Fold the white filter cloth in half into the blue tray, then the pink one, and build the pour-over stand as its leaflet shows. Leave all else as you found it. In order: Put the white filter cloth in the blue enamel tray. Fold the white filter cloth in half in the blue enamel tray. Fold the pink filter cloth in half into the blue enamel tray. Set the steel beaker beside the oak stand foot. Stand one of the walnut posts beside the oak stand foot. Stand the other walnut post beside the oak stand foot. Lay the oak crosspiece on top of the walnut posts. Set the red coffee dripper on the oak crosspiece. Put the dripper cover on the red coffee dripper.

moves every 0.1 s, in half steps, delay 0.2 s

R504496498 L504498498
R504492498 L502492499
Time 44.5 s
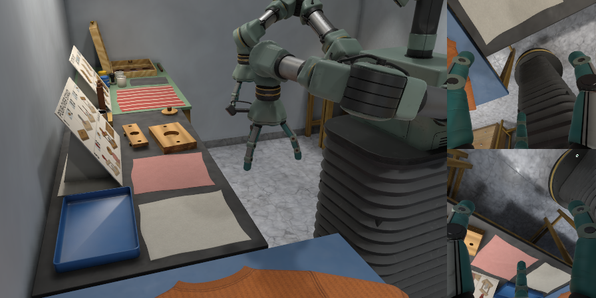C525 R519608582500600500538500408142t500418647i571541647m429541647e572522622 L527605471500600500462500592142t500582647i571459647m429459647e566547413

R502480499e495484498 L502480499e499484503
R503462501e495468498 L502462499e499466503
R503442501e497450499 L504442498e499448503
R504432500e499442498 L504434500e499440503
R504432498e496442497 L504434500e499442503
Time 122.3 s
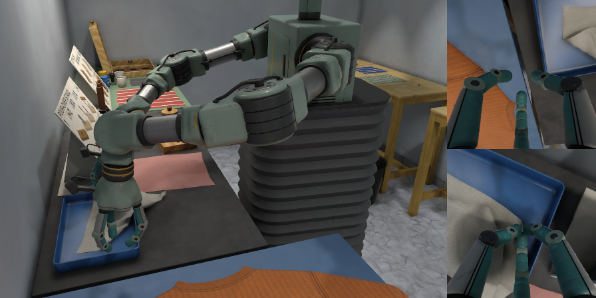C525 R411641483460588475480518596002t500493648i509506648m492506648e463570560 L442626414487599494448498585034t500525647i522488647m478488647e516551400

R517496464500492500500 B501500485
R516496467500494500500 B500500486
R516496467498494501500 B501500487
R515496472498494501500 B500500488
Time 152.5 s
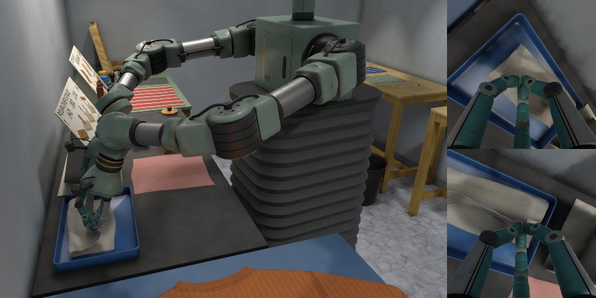C525 R409636480468593484482511598000t500493648i509506648m495502646e444561556 L422636440466593489407465489000t500506648i508492648m493499647e506568419

R543538518509500486500 L544540515505500484500
R532526513506500490500 L531526511
hold
hold
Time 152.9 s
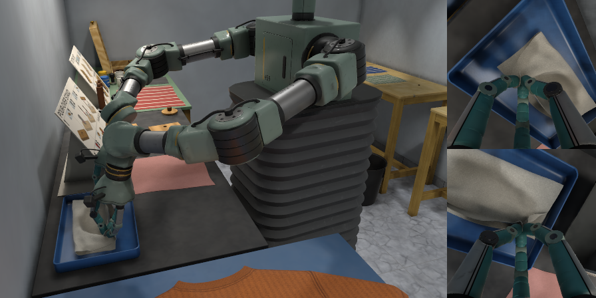C525 R417643483477597488483508598000t500493648i509506648m495502646e444564556 L430643442476597492404475488000t500506648i508492648m493499647e507570419

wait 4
R503498501
R502498499
hold
hold
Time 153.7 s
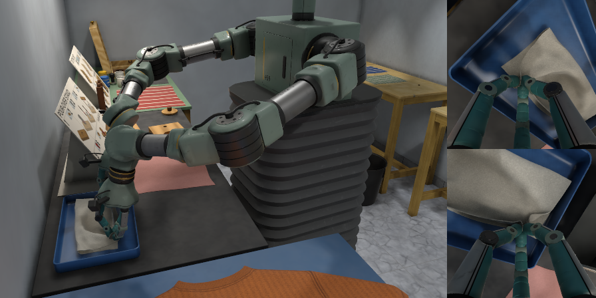C525 R418644484479597489483507598000t500493648i509506648m495502646e444564556 L431644443477597493404476488000t500506648i508492648m493499647e507571419

hold
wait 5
Rt500508494i488492491m508496494 Lt500492494i489510491m511503492
Rt500494498i501500496m495504499 Lt500507498i503502497m497495498
Rt500483499i512506498m484510501 Lt500517499i513496499m486489500
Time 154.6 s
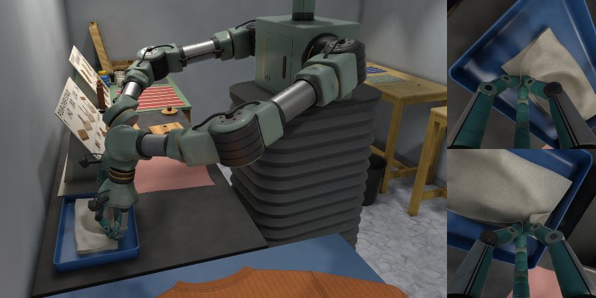C525 R418644483479597489483507598000t500492648i509506648m495502646e444564556 L431644443477597493404476488001t500506647i508492648m493499647e507571419

Rt500482500i514508499m482511501 Lt500519500i515494500m485488501
Rm486508501 Lm487491502
Rm494504501 Lt500505500i506497500m494496500
Rt500499500i502501500 Li502499500m498499500
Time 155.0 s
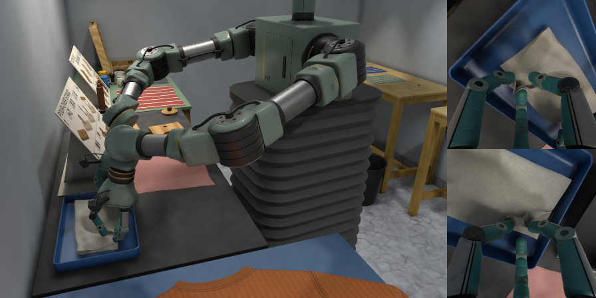C525 R418644483479597489483507598033t500475646i521512646m479512646e444564556 L431644443477597493404476488033t500525646i521488647m479488646e507571419

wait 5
R500484500t500502500i499499500m503498499
R499474498t500505500i497498500m505497499 L504496500
R492466493498500501500m505497500
R487470489t500505500i496498500m504498500 L504496498
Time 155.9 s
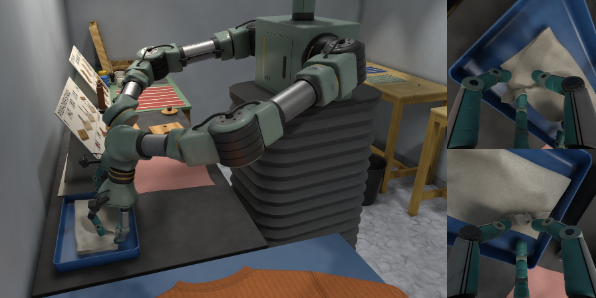C525 R418643483478597489483507598033t500476646i522512646m479512646e444563555 L431644443477597493404476488036t500526646i523487647m477487646e507571419

R482478482t500505500i496498500m504498500 L504498498
R477488478499500503500t500505500m504497500
R474494475t500505500i496498500m504498500 L504498498
R474498475497500504500t500505500i496498500m504498500
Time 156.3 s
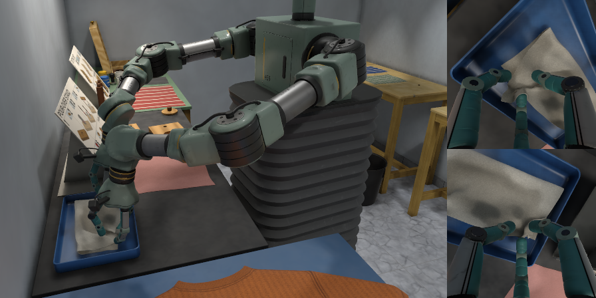C525 R415639481478597489483508598022t500482646i518510646m484509647e445561553 L431644442477597493404476488036t500526646i523487647m477487646e508571418

R474500475497500504500t500505500i496498500m504498500 L504496498
R476502476497500504500t500505500i496498500m504497500
R480510479t500503500i496498500m504498500 L502496499
R485520485499500503500i496498500
